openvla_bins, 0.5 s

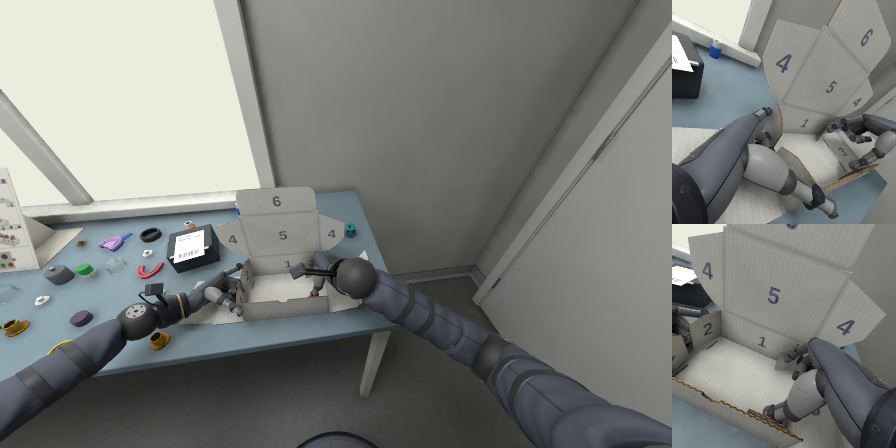R -63 149 591, -38 67 64, -13 -72 68, 51, tips 16 2 125, 15 92 126, 7 44 75, -10 40 66, -22 39 59. L -227 179 588, 92 28 26, 2 64 -77, 96, tips 48 27 113, 22 -138 103, 6 -45 74, -10 -40 66, -17 -42 98. Base. Camera 551, 0 -76 -65

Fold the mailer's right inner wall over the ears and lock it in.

131 95 99 133 108 88 134 127 126 127 128 130 127 128 128 128 128 128 128 128 128 128 128 128 128 128 128 128 255 128 128 128 128 128 128 128 128 128 128 128 128 128 128 128 128 128 128
